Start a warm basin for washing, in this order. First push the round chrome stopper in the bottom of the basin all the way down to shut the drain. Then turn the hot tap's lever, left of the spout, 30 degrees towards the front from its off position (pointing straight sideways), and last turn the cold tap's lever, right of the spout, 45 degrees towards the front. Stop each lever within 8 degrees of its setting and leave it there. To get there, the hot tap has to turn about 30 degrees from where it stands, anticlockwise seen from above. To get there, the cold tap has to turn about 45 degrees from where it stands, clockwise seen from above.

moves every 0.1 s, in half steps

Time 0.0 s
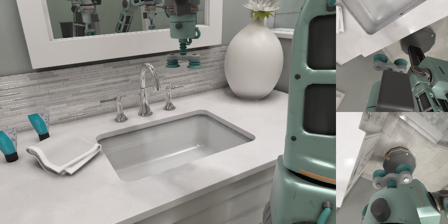C522 R625535392500600500596500471040e656497327 L505531390500600500596500471040e547486335

hold
L497514510501494502500
L491540529499484503500e531510536
L487564547499476504500e535518553
L482578559499472504500e533526571
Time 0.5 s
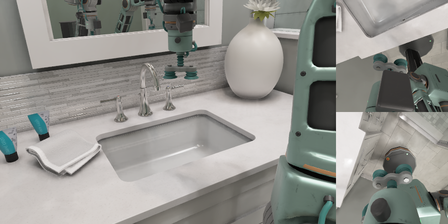C522 R625535392500600501596500471040e656497326 L503541396499600499599501483040e551488341

L479584562500468506500
L479586562500466506500
L481588562500466506500
L482588563502466506500
L482588563502468506500
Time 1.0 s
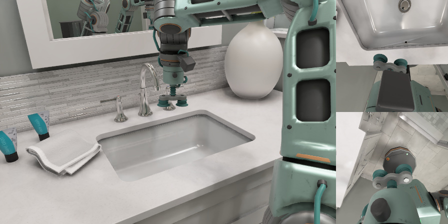C522 R625535392500600501596500471040e655497326 L498563413494600498599506513040e554497361

L481588562500468506500
L482590557500470506500
L484594552502472506500
L487596547501476504500
L487598543501478504500
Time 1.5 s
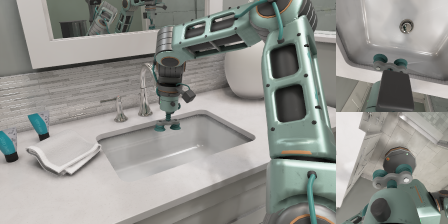C522 R625535392500600501596500471040e656497326 L494586426491599495593510536040e550508377

L487602534501482504500
L488604527501484504500
L493594522501488502500
L495578515503492501500
L496550508
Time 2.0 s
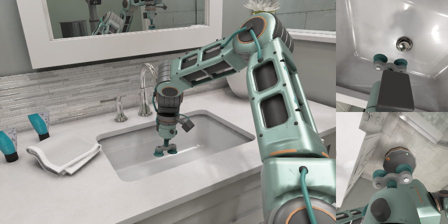C522 R625535392500600500596500471040e656497326 L491610432489599494588512547040e546521389

L499522503
L500502500500500500500
hold
hold
L503518501
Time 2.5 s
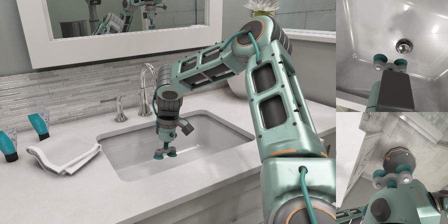C522 R625535392500600500596500471040e656497326 L491611432489599494588512547040e546522390

L506544500
L507566502
L507576502
L505570502e502544525
L504554499e503538520
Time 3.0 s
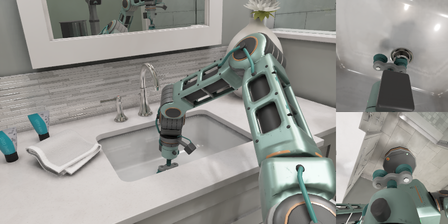C522 R625535392500600500596500471040e656497326 L492628433489599494587513547040e546531395

L502538499
L502534499
L502536499
L502538499
L500528500
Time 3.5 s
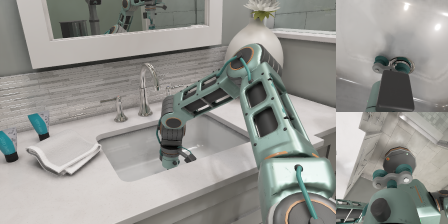C522 R625535392500600501596500471040e656497326 L492636433489599494587512547040e545537398

hold
L502494499
L503462501
L501424502
L498396501
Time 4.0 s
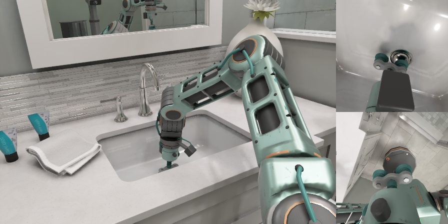C522 R625535392500600500596500471040e656497327 L492626433489599494588512547040e546532396

L490386497503500501500
L480386496507500502500e501440461
L465394495512500504500
L449400494515500505500
L438408492519502506500
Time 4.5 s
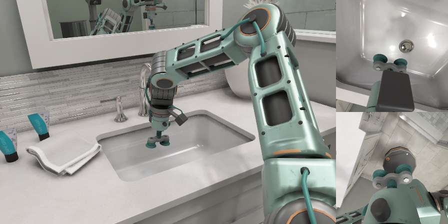C522 R625535392500600500596500471040e656497327 L484598432486599504587510548040e545517385

L429412491522502507500
L425416490524502509500
L423416493524500509500
L423418497526502508500
L422420506526502508500
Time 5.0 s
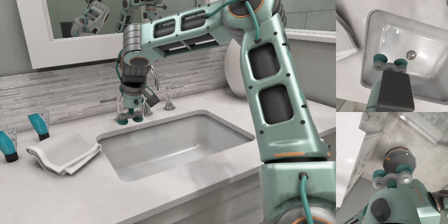C522 R625535392500600500596500471040e656497326 L465576430480595526588506548040e536507376

L421430523524502509500
L422440544523500507500
L426456566521500505500
L433470582519500506500
L439482591517500505500
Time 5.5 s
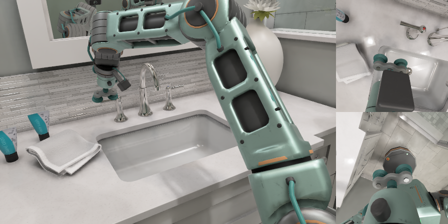C522 R625535392500600501596500471040e656497326 L445564445475587542588502548040e518508373

L442486596517502505500
L447488586515502505500
L455490573514500504500
L472492548510500503500
L488496521
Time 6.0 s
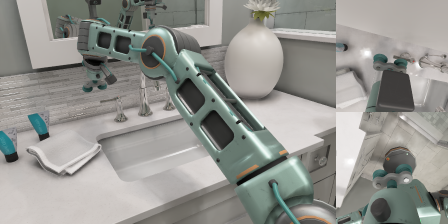C522 R625535392500600501596500471040e655497326 L434562462473582550588500547040e499523377

hold
hold
hold
hold
L494520513
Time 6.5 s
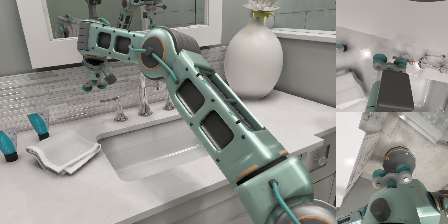C522 R625535392500600500596500471040e656497326 L434562463473582550588500547040e499523377

L489538523
L483552531
L485552531
L490546520
L498538507502498499500
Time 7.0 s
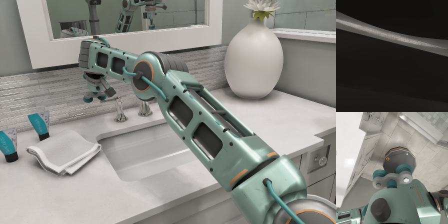C522 R625535392500600500596500471040e656497326 L431574469473582550588500547040e494534381

L506526494502494499500
L511514483500486500500e539474510
L513504476500476500500e551468512
L513502476500470500500
L512502479500466500500
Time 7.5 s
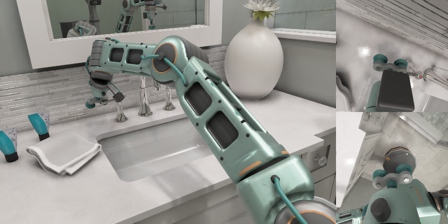C522 R625535392500600500596500471040e656497327 L433577465464582545578500563040e503529384

L512502479498464501500
L514502480498464501500
L517502481500464500500
L517500481500466500500
L517500483500468500500
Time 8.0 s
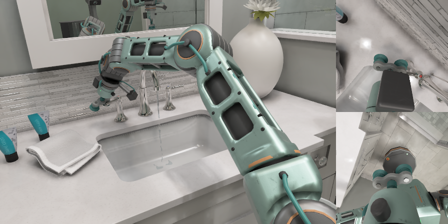C522 R625535392500600500596500471040e656497327 L437577460452582532555500584040e516524386

L511502490500478500500
L504500499
L491486505
L486468509
L506446498500502500500
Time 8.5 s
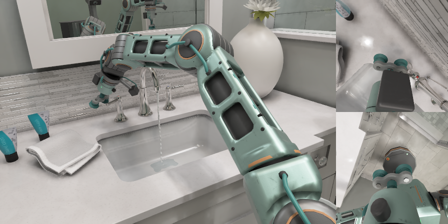C522 R625535392500600500596500471040e656497327 L436573460450582528549500587040e516524387

L536430488500504500500
L558418484501508502500
L566414490501510504500
L566414494503512503500
L566418496503514503500
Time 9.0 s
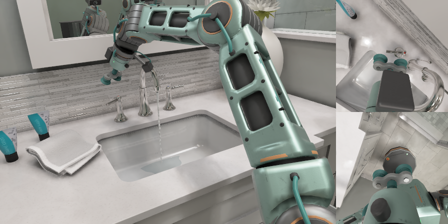C522 R625535392500600500596500471040e656497327 L451552457451580534556499583040e527512380

L568418495503514503500
L574420500504514505500
L582430510504516505500e548476479
L587446518503518503500
L592464532503516503500
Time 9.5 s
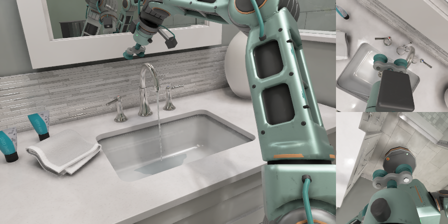C522 R625535392500600500596500471040e656497327 L472535460453577544567499574040e539504372

L595480541504516505500
L595494547506516504500
L594502550505516502500
L589514556505516502500
L582526560503516503500
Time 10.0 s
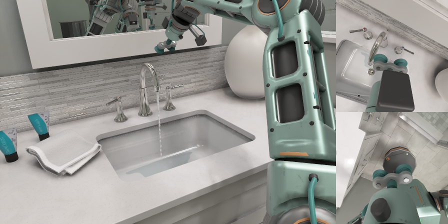C522 R625535392500600501596500471040e656497327 L495535473457573553577499564040e550505374

L569544565503516503500
L557558567505516502500
L543568570505514502500
L536574568503514503500
L532576567503512503500
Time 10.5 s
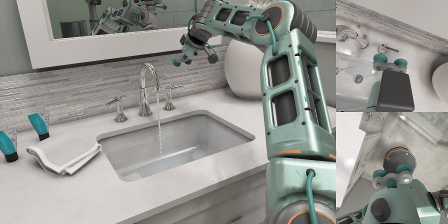C522 R625535392500600501596500471040e656497326 L508551491462571560585500553040e553516383

L531574565505512502500
L526564557505510502500
L520548544503508503500
L512526523503506501500
hold
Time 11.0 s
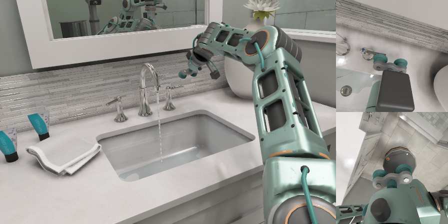C522 R625535392500600500596500471040e656497326 L513564502465568564588500547040e552527392

hold
hold
hold
hold
L489516518
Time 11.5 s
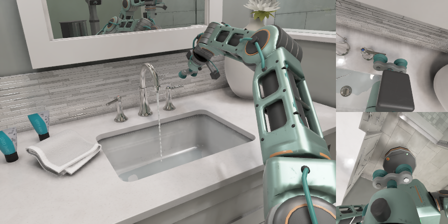C522 R625535392500600500596500471040e656497327 L513563502466568565588500547040e552527392

L478530535
L471544544
L473544539
L488536515
L505526490500506500500
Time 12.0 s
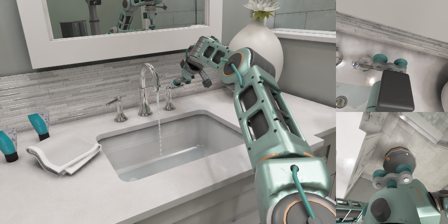C522 R625535392501600500596500471040e656497326 L508574510466569564588500547040e543539399

L517512475500520500500
L518504473500532500500e526464478
L515500469500536500500
L512500468500538500500
L510500467500540500500
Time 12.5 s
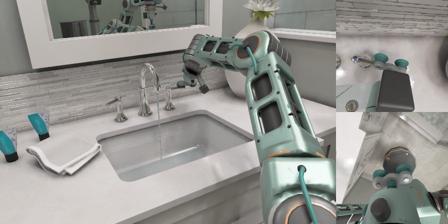C522 R625535392500600500596500471040e656497327 L512575503486568572598500519040e548530394

L508500468500540500500
L503500467500538500500
L500500470500534500500
L500500481500522500500
L500498494
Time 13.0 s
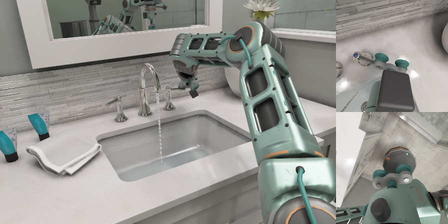C522 R625535392500600500596500471040e656497327 L513575496506568573600500492040e543525391

L504484505
L506464506
L509444484
L514434455
L532426445498500501500
